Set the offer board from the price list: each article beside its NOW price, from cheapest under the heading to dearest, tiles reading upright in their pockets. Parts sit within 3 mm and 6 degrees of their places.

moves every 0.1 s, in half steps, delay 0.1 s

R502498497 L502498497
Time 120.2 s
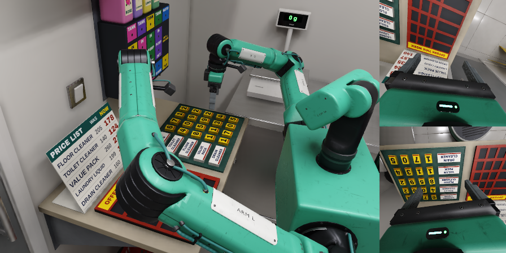C533 R527647521501600499480499402110e606623559 L465632440500600500480500402110e486593351

B500500495
B500500482
B500500464
B500500449
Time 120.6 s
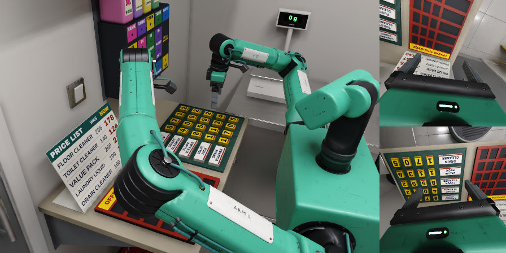C533 R531647523501600499477499403110e609623559 L466632444500600500477500403110e485593353

B500500438
B500500433
B500500432
B500500439
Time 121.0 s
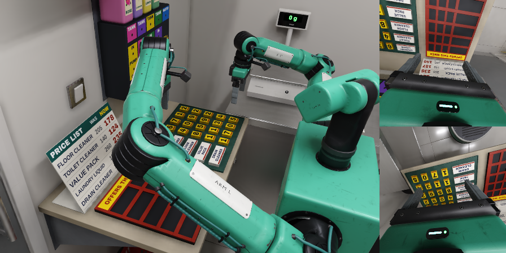C533 R556647534500600499459499409110e636623556 L478632468500600500460500408110e480593374

B500500449
B500500464
B500500482
hold
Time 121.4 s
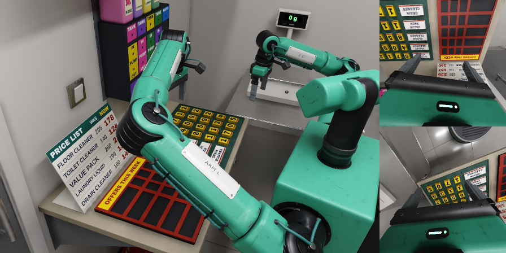C533 R574647539500600499448499415110e660623549 L488632484500600500448500415110e477593392

hold
hold
hold
hold
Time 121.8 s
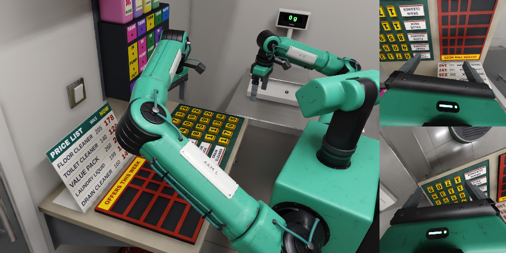C533 R574647539500600499448499415110e661623548 L488632484500600500448500415110e477593393

hold
hold
hold
hold
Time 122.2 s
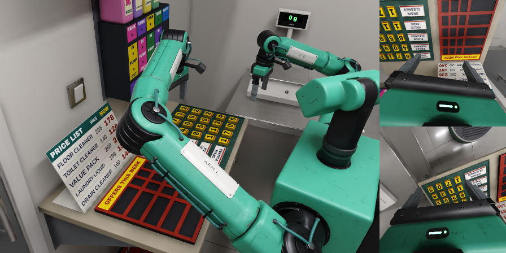C533 R574647539500600499448499415110e661623548 L488632484500600500448500415110e477593393

Re494510505
Re491518508
hold
Re491512506
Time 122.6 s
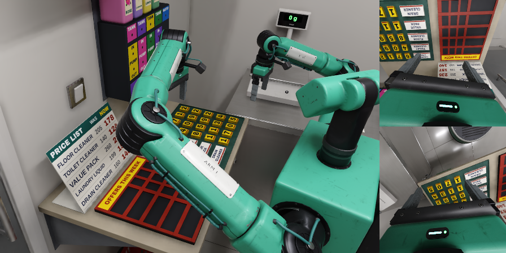C533 R574647539500600499448499415110e660625549 L488632484500600500448500415110e477593393

hold
hold
hold
R472514491500516500460 L488498463
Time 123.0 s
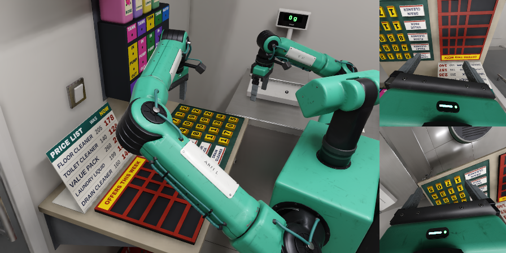C533 R574647539500600499448499415110e659626550 L488632484500600500448500415110e477593393

R441532486500532500460 L471498428
R417540478500538500460 L456498402
R410540477502538501477 L452498397e468504406
R408542479502540501500 L455498396
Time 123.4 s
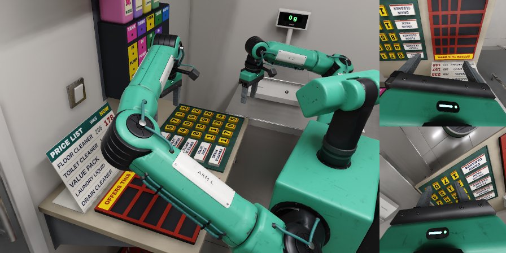C533 R562654537501600499431500428053e652620551 L481632470500600500448500415110e472594381

R410544480500540503500 L458498396
R410544480499540502500 L456498395
R407542480499538502500 L455498396e486516405
R406542479502538501500 L455498394e492514407
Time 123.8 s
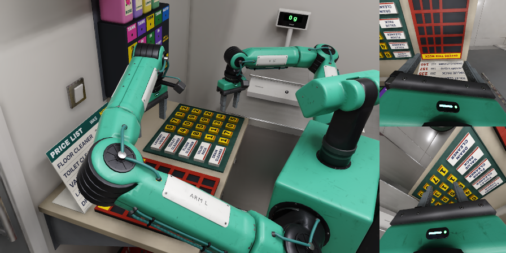C533 R543663534501600499413500451053e635612553 L472632449500600501448501415110e466596361

R408544479502540501500 L455498394e495518406
R410546480500540503500 L456498395e498524409
R410548480500540503500 L455498396e502526411
R410548480500540503500 L455498396e506528415
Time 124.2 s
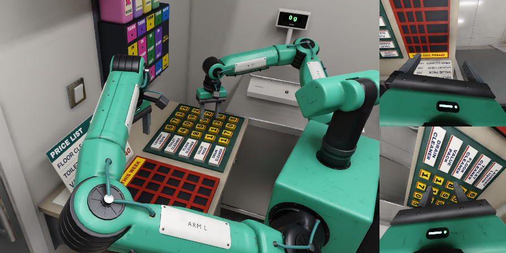C533 R523673530500600499403500477053e615606552 L462632427500600501448501415110e465600340

R410548480502540501500 L455498396e510528417
R413552482500538500500 L456498395e513530422
R416552482500538503500 L457496398e522518424
R424554485500540503500 L460498403e527510430
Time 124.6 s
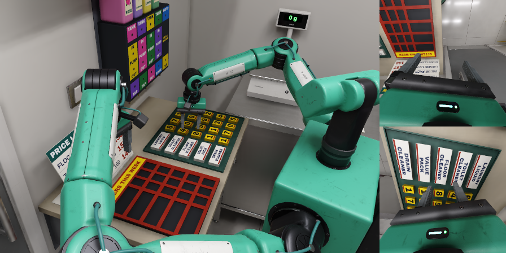C533 R504684527501600500400501505053e594606549 L452632406500600501448501415110e467606321

R434552488502538501500 L465496414e523512442
R453544492502532501500 L474498435e514514461
R469530494500526503500 L482498457
R488514499499516502500 L494498478
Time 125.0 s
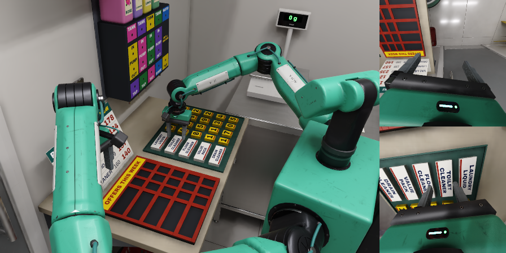C533 R492694525501600501405501530053e578609544 L444632389501600501448501415110e472609308

R500504500
hold
hold
R502498501
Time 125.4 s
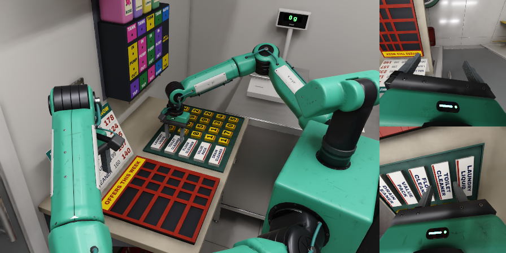C533 R491696525500600500406500535053e576610544 L444632388500600500448501415110e473610306

hold
L504496501
hold
R503498500
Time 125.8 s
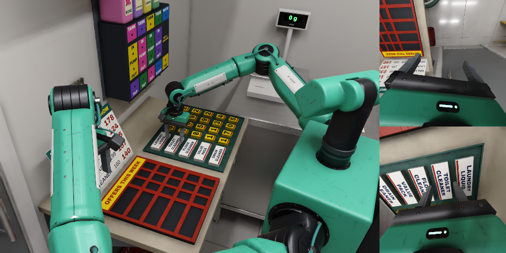C533 R490696525500600500406500535053e576610544 L444632388500600500448501415110e473609306

hold
hold
R504516505
R504530511
R504534511
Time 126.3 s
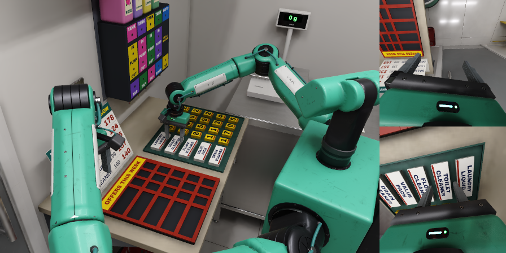C533 R491698525500600500406500535053e576611544 L444632388500600500448501415110e473609306

R502524504
R503518500
R501514498
R503508500
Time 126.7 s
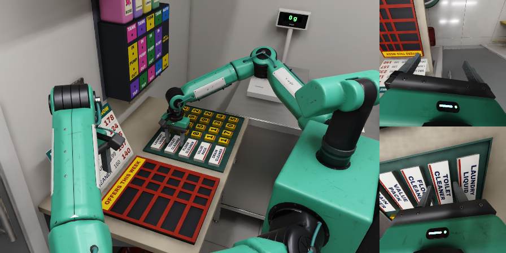C533 R491703526500600500406500535053e576614545 L444632388500600500448501415110e473609306

hold
hold
R502498501500500500460
R500498500500500500460
R501498498500500500460
